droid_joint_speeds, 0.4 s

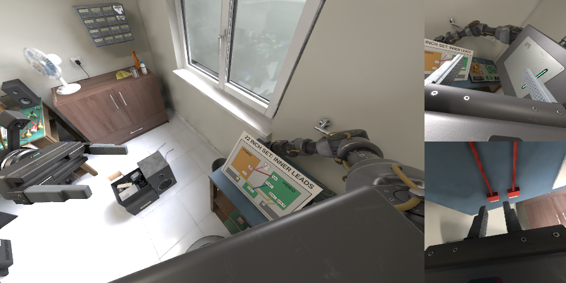R joints 51 52 -106 61 2 -1 -88, 586 -509 40, 62 11 -77, -17 98 0, 29. L joints 40 52 -16 140 -43 38 -66, 310 129 585, -26 -96 -7, -90 21 38, 110. Torso joints 906. Base. Head -17 50. Camera 124 -23 817, 61 -19 -77, -30 -96 0

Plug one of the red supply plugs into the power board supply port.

[-0.09, -0.16, 0.02, -0.30, 0.04, 0.14, 0.02, 0.74, 0.00, 0.00, 0.00, 0.00, 0.00, 0.00, 0.00, 0.00, 0.000, 0.000, 0.000, 0.000, 0.00, 0.00]
